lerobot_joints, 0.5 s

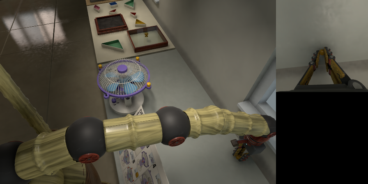R joints -18 76 10 32 0 60 3, 833 261 787, 3 1 -100, -27 96 0, 17. Torso joints 269. Base. Camera 415 -142 1684, -10 66 -75, 99 9 -5
{"j1.pos": -18.0, "j2.pos": 76.0, "j3.pos": 10.0, "j4.pos": 31.9, "j5.pos": -0.1, "j6.pos": 59.8, "j7.pos": 2.7, "grip.pos": 13, "t1.pos": 268.6, "forward.pos": 0.0, "left.pos": 0.0, "turn_left.pos": 0.0}

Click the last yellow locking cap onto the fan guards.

{"j1.pos": -18.0, "j2.pos": 74.5, "j3.pos": 10.5, "j4.pos": 33.0, "j5.pos": -0.1, "j6.pos": 59.7, "j7.pos": 2.7, "grip.pos": 5, "t1.pos": 268.6, "forward.pos": 0.0, "left.pos": 0.0, "turn_left.pos": 0.0}
